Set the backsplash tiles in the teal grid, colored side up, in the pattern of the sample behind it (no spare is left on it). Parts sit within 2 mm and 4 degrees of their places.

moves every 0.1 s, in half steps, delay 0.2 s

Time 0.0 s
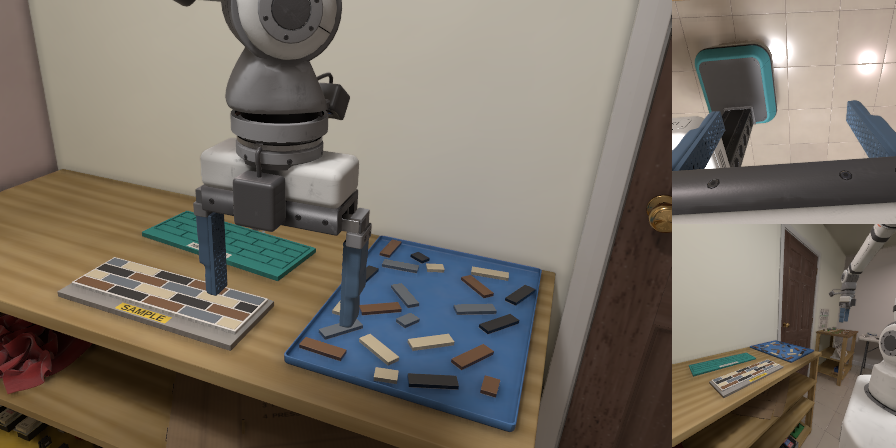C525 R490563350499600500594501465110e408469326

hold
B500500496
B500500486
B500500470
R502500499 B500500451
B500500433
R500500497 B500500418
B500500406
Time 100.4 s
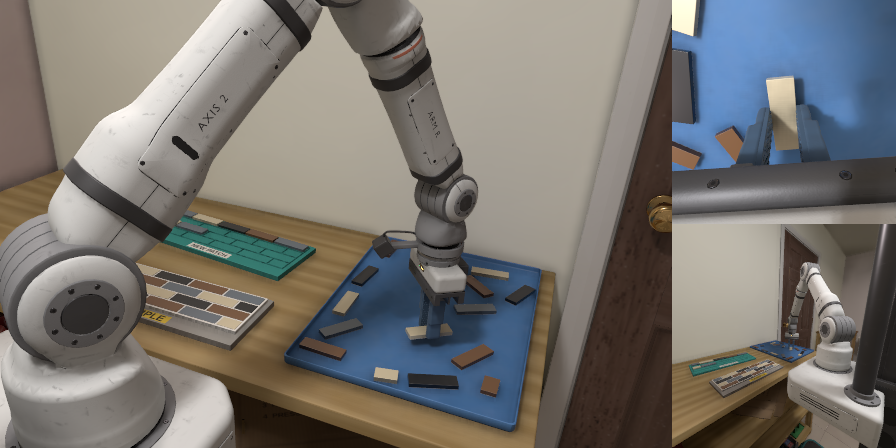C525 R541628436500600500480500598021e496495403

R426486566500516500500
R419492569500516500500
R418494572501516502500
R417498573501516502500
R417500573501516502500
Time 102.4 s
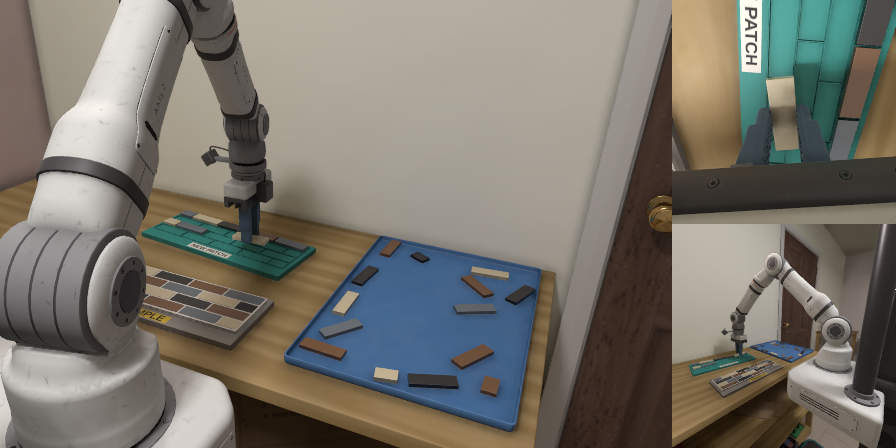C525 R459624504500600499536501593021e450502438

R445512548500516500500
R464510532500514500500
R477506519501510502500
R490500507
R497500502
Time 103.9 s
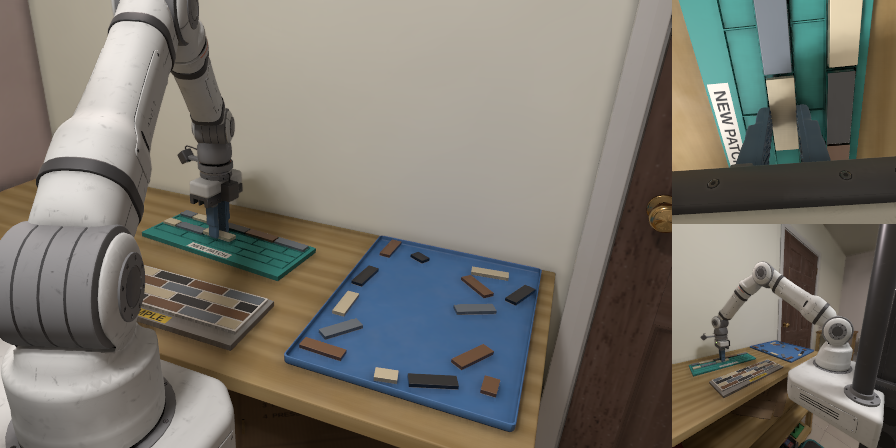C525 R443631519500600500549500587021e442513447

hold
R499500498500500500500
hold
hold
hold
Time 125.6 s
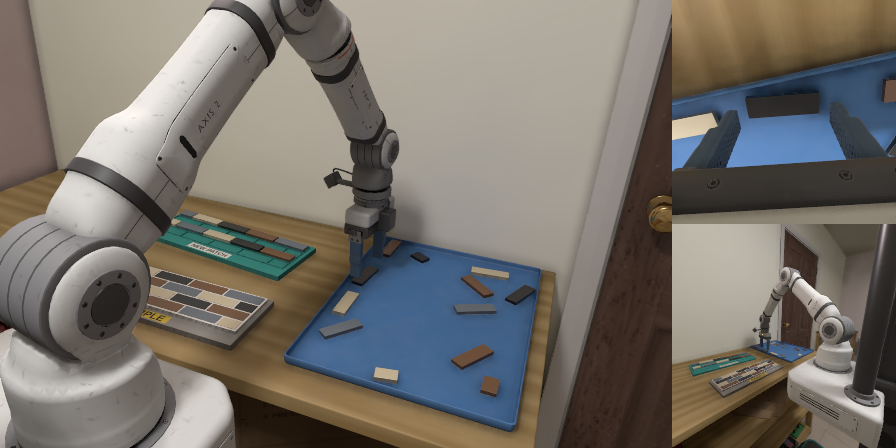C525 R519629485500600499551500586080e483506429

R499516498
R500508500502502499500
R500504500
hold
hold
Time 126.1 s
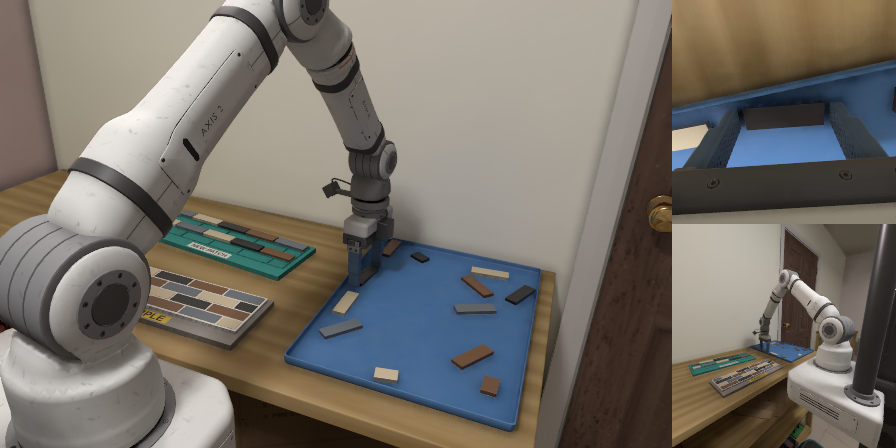C525 R519633485500600500551500586080e484508431

R500500500500500500460
R500500500500500500460
R500500500500500500460
R500498500500500500460
R499498498500500500490
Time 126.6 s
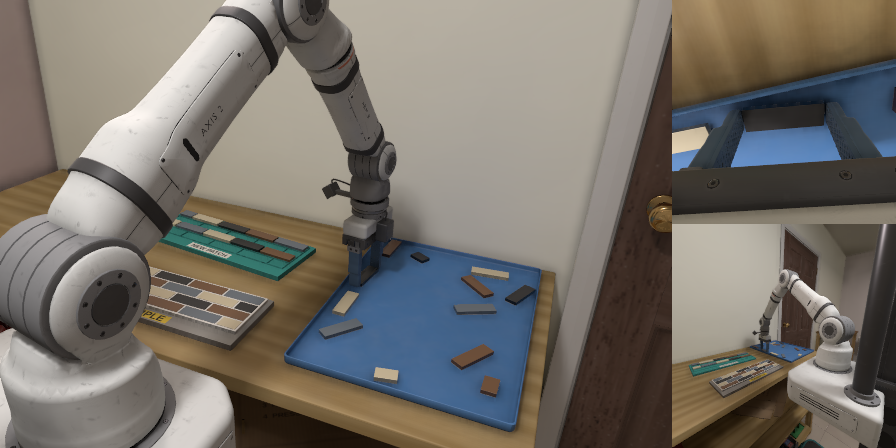C525 R519634485500600500552500585071e484508431

R499500498500500500490
R500500500500500500490
hold
hold
hold
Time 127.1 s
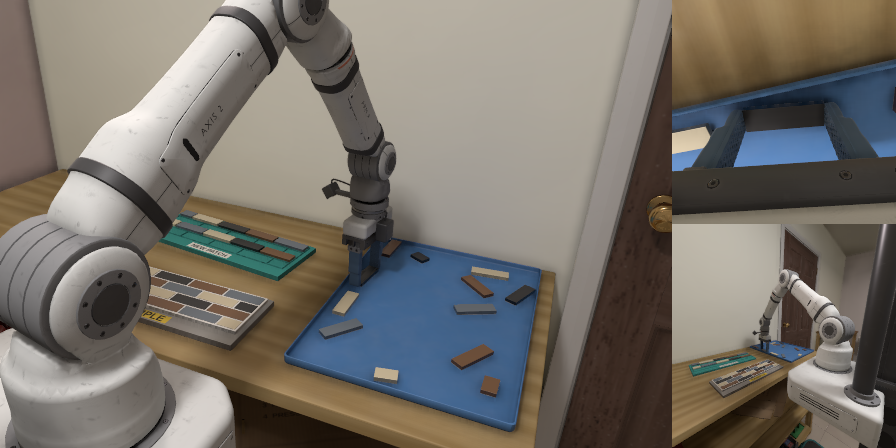C525 R519633485500600500552500585070e484508431

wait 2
R500486500
R500472500
R491466504500508500500
R478472510500518500500
R460476523500530500500
R442476533501536502500
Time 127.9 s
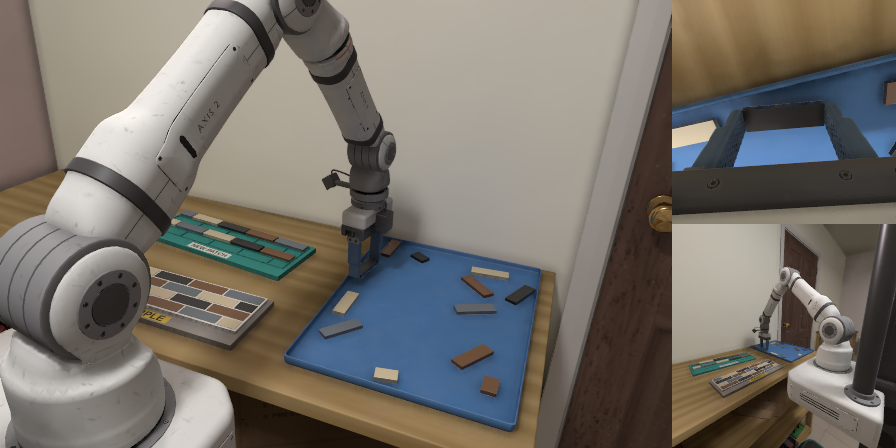C525 R518629486500600500555500583070e482506430

R425480543501538502500
R412486549500538500500
R406492554500538500500
R402496556501540502500
R402498556501540502500
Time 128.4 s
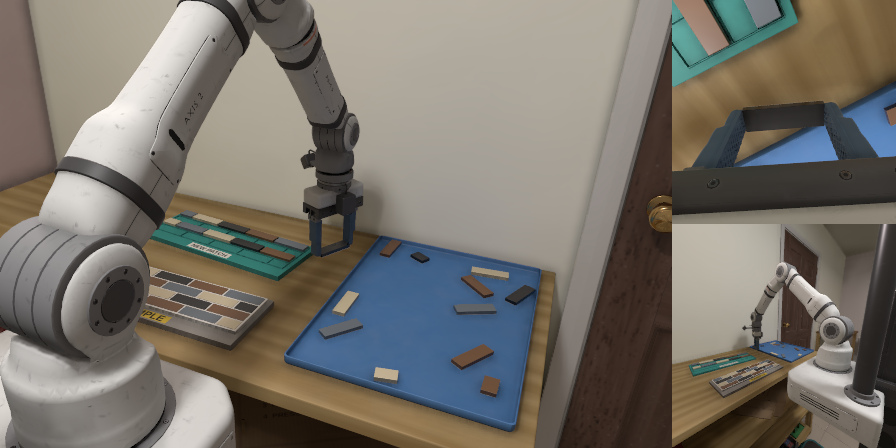C525 R500624496501600500578500562070e473503432

R402500556501538502500
R402500556500538500500
R401500554500540500500
R402498556501540502500
R401500554501538502500
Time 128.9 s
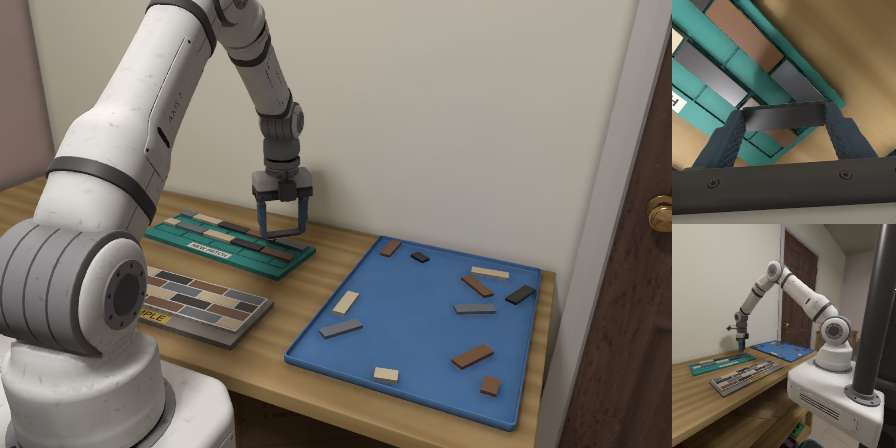C525 R475624510501600500595499532070e460505439

R402500556501538502500
R402502556501538502500
R402504556501540502500
R403506553500540500500
R406510554500540500500
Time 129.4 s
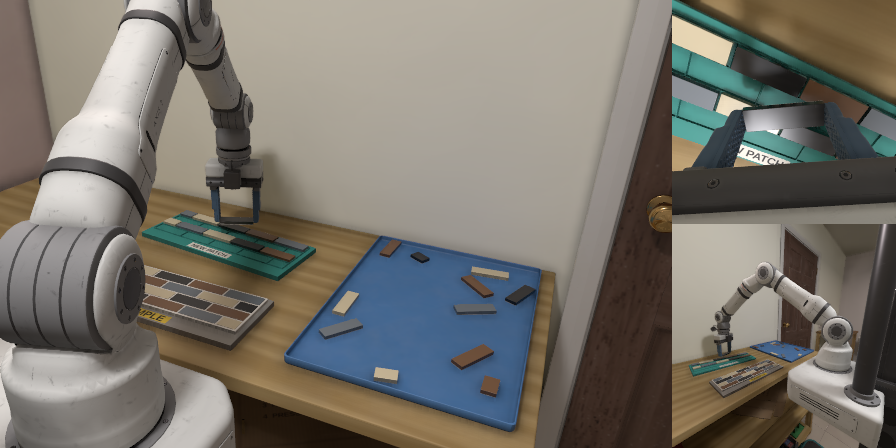C525 R449624523500600500600500497070e446512446

R412512552501538502500
R423512544501538502500
R436510535501538502500
R456508524500532500500
R474506516500522500500
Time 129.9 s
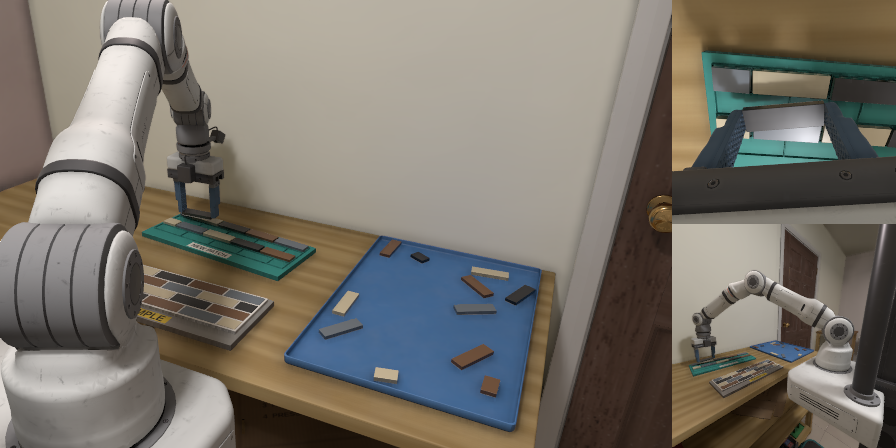C525 R427626536500600500593500463070e434524453

R487502506500512500500
hold
R500500500
hold
hold
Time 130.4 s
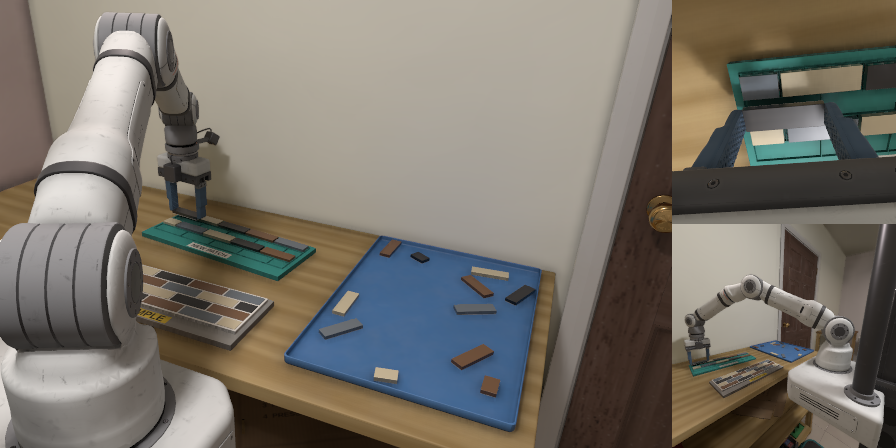C525 R422628538500600499587499450070e431529456

hold
R499502498
R499508498
R499512498
R499514498
R499512498
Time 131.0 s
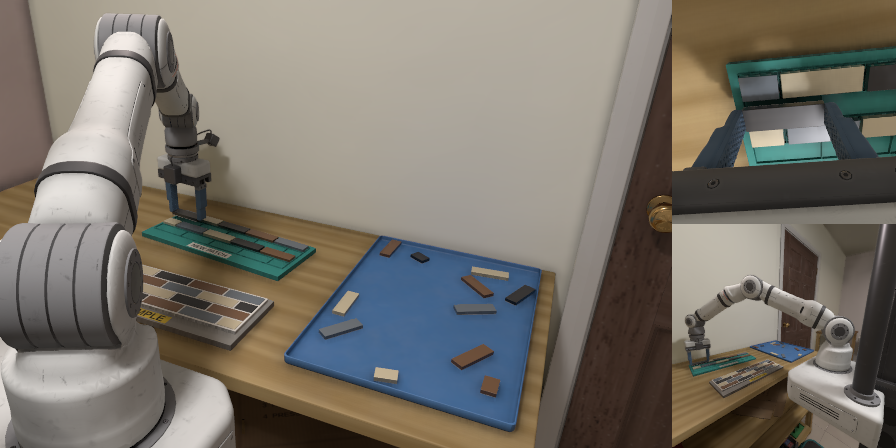C525 R422629538500600499587500451070e431529456

R499510498
R499506498
R499504498501498502510
hold
R502498499500500500500
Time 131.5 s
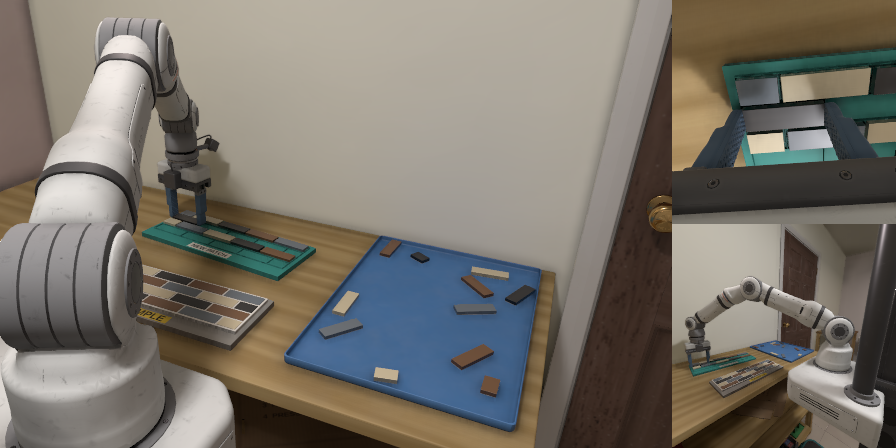C525 R421632538500600500587500451070e430530456

hold
hold
R500500500
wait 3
R500488500
R502478499
R508474490502494499500
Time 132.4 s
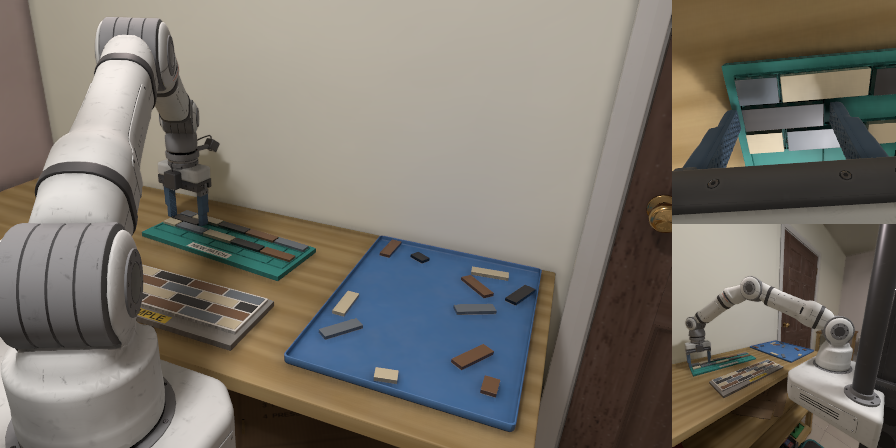C525 R421632538500600500587500451080e431530456

R517476479500488500500
R531478464500482500500
R545480449500480500500
R558484430500478500500
R568486419500476500500
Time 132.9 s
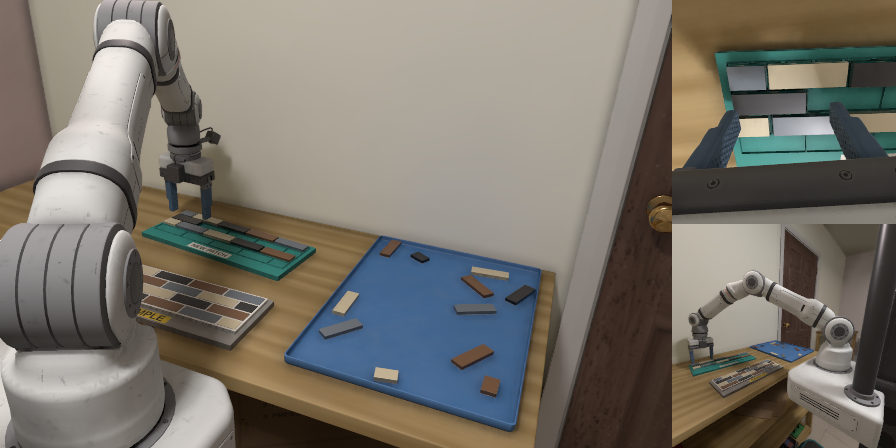C525 R425626534500600500591500458080e432523453

R573492413500476500500
R576496410499476498500
R577498407499476498500
R577498407499478498500
R576498410498478501500
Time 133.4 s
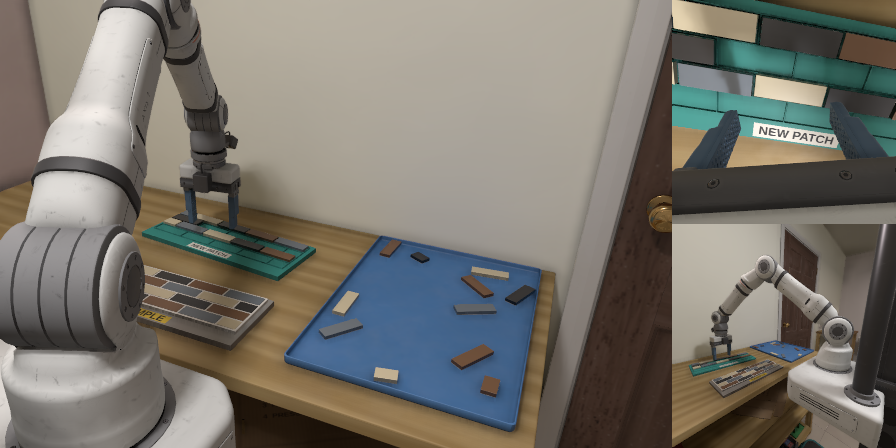C525 R442624514500600501597500477080e442506442

R576500410498476501500
R576500410499476498500
R575500409499478498500
R576498410499478498500
R578500409499476498500
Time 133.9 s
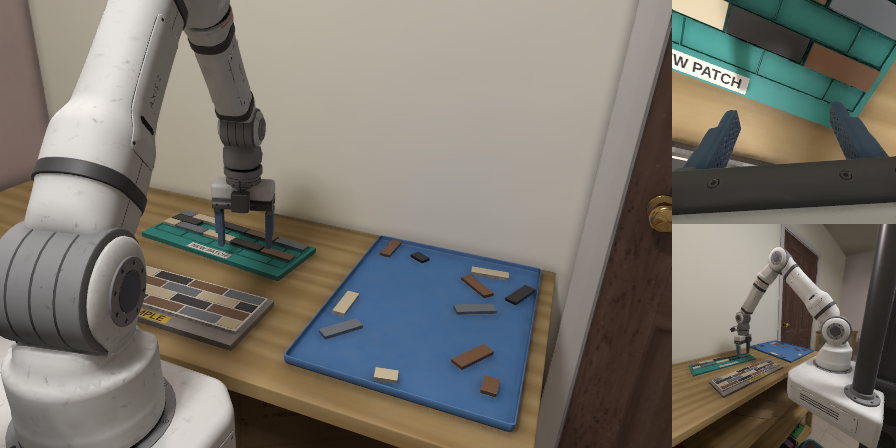C525 R462624491500600500600500498080e452495431

R578500409499476498500
R575500409500478500500
R576504410500478500500
R576508410499476498500
R576510413499476498500
